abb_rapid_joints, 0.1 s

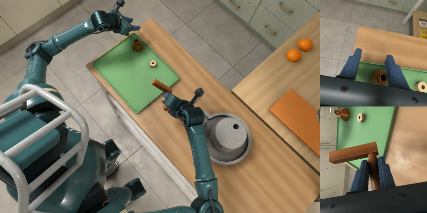R joints 74 28 -73 98 -88 58 36, 472 50 1024, 6 70 -71, 48 -65 -59, 18. L joints 22 59 -10 104 -133 69 23, 552 437 1003, 70 7 -71, 9 -100 -1, 44. Torso joints 421. Base. Camera 233 -226 1971, 19 26 -95, 82 -57 1
T_ROB_R: MoveAbsJ [73.6,28.2,-73.2,97.8,-87.6,58.4,35.8], vmax, fine, tool0;
T_ROB_R: g_MoveTo 18.4;
T_ROB_L: MoveAbsJ [22.4,59.1,-9.6,103.8,-132.9,68.8,22.7], vmax, fine, tool0;
T_ROB_L: g_MoveTo 44.1;
Set_torso [420.9];
Set_base [0.0,0.0,0.0];

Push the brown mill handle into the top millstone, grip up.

T_ROB_R: MoveAbsJ [73.5,32.2,-72.4,100.8,-86.1,59.4,44.2], vmax, fine, tool0;
T_ROB_R: g_MoveTo 0.2;
Set_base [0.1,-0.1,0.0];
